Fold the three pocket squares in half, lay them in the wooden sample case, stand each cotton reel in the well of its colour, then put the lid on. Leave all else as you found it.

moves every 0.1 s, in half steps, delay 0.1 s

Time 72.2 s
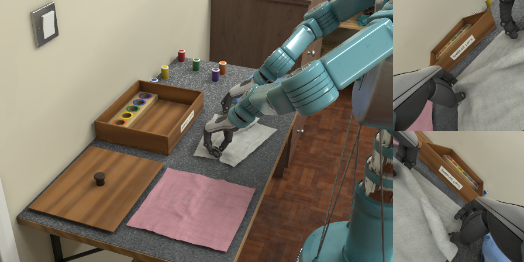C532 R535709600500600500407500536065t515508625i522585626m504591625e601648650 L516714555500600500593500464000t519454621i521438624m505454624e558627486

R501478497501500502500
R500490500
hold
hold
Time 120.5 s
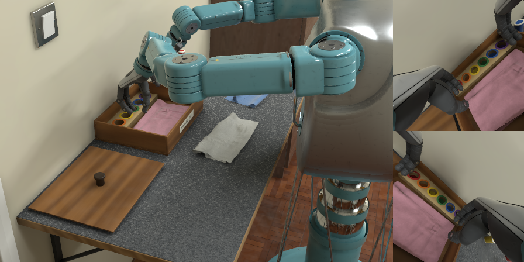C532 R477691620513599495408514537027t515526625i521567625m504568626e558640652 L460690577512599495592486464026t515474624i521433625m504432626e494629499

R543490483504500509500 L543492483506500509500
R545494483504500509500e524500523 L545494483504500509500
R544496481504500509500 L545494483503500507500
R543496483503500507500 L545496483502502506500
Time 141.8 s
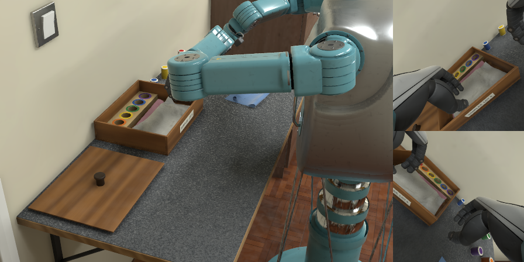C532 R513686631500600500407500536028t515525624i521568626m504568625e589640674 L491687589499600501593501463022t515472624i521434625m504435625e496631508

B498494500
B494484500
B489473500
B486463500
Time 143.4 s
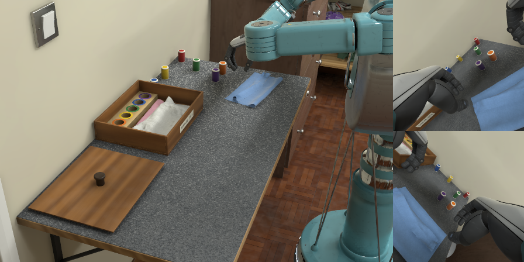C532 R561686685500600500407500536028t515525624i521568626m504568625e637640727 L539687642499600500593501463022t515472624i521434625m504435625e543631561

hold
hold
hold
hold
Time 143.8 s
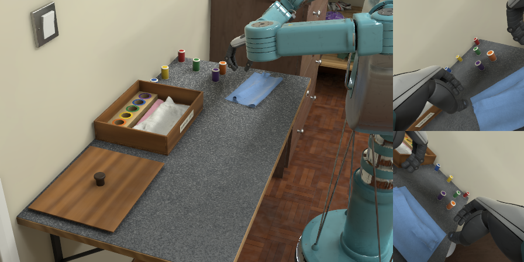C532 R561686684500600500407500536028t515525624i521568626m504568625e637640726 L538687642499600501593501463022t515472624i521434625m504435625e543631561

hold
hold
R509502494500502500500t500497500i500503500m500503500 L509504494500502500500t500504500i500496500m500496500
R516506487500506500500 L516508492500506500500t500505500i500495500m500494500
R523512482501508502500t500498500i500502500 L521512488500508500500m500495500
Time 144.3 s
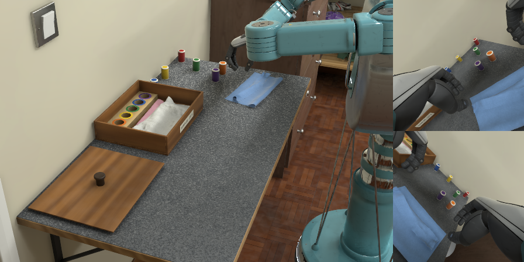C532 R562687684500600500407500537030t515524624i521570626m504569625e637641726 L540687641499600501593501462026t515473624i521433625m504433625e543632560

R527514481501508502500 L524514484500508500500
R529516480500510500500 L526516485500510500500
R528518478500510500500 L526520485500510500500
R526522479501508502500 L524522484500508500500
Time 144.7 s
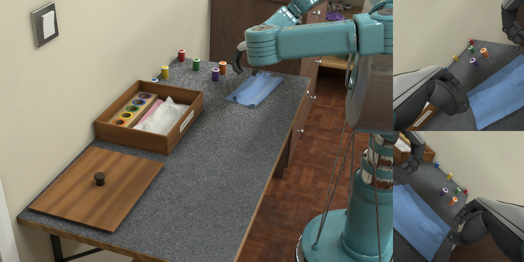C532 R567690679499600500410499544033t515523624i521571626m504571625e637644725 L545690638499600501590501456032t515477624i521429625m504429625e543634557

R527526481501508502500 L525526486500508500500
R525528482500508500500 L525528488500508500500
R521530483500506500500 L523530487500506500500e502510495
R518532486500504500500 L519530488
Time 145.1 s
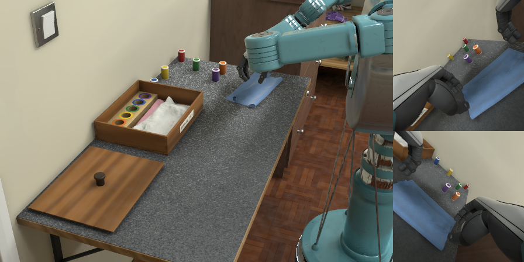C532 R573695675498600500413498549033t515523624i521571626m504571625e637649723 L550696635499600501587502451032t515477624i521429625m504429625e544637555

R517532489 L516530492500502500500
R515532490500502500500 L513532495
R512532491e502512495 L511532496
R508534493e500510496 L509532494
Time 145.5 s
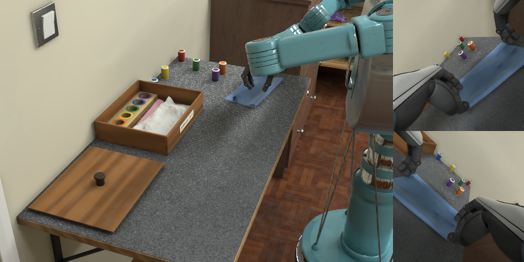C532 R576702673498600501414498550033t515523624i521571626m504571625e639652722 L553703633499600501586502450032t515477624i521429625m504429625e545641555

R507532495 L507530497
R505530496 L506528498
R504526499 L504524499
R502514499 L502514499
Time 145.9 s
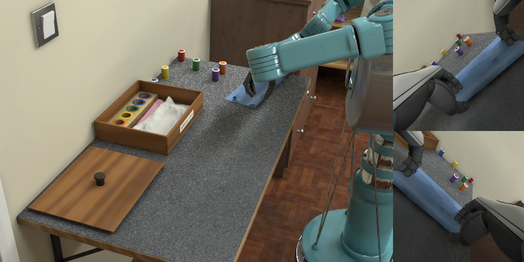C532 R577709672498600501414498550033t515523624i521571626m504571625e639655721 L555709633499600501586502450032t515477624i521429625m504429625e546645555

hold
hold
R500502500 L500502500
R500508500 L500508500
R500514500 L500514500
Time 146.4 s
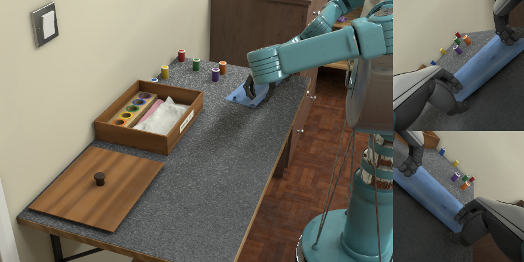C532 R578710672498600501414498550033t515523624i521571626m504571625e640655721 L555710633499600501586502450032t515477624i521429625m504429625e546646555

R500516500 L498516501
R500514500 L498514501
R500510500 L500510500
R500508500 L502508499
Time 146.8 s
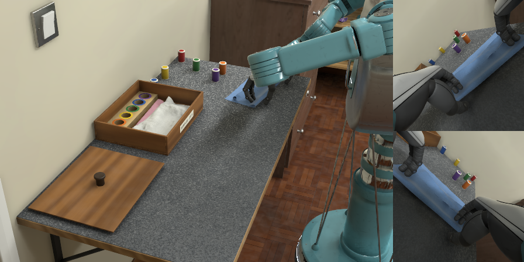C532 R578713672498600501414498550033t515523624i521571626m504571625e640657720 L555713633499600501586502450032t515477624i521429625m504429625e547647555

L500508500
hold
L500506500t501501500
R500504500
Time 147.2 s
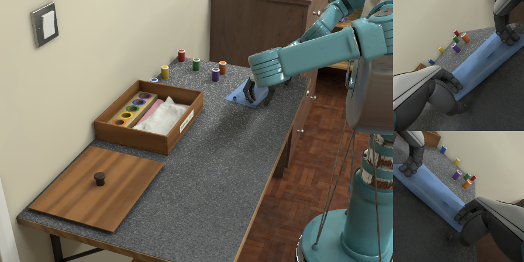C532 R578713672498600501414498550033t515523624i521571626m504571625e640657720 L555714633499600501586502450032t514477624i521429625m504429625e547647555

L500504500
Lt501501501
Ri501501500
Rt501499501
Rm501500500 Lt502501500
hold
Rt501503500i500497500m500497500 Lt501497500i500503500m500502500
R499504503499500498500t501506500i499494500m500495500 L500504500497500499500t501496500i500505500m500504500
R497502503499500496500 L498504501497500497500m500505500
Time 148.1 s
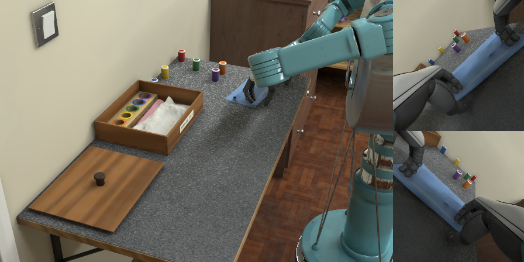C532 R578713672499600500414499550029t515524625i521569626m504568625e640656720 L555713633499600500586501450030t515476624i521431625m504431625e547647555

R497502503499500496500t500506500i500494500m500495500 L496504501t500495500i500505500m500505500
R498502501t500505500i500494500m500495500 L498504501t500496500i500505500m500505500
R499504503t500505500i500494500m500495500 L498504501499500498500t500496500i500505500m500505500
R497504503t500505500i500493500m500495500 L496504501t500496500i500506500m500505500
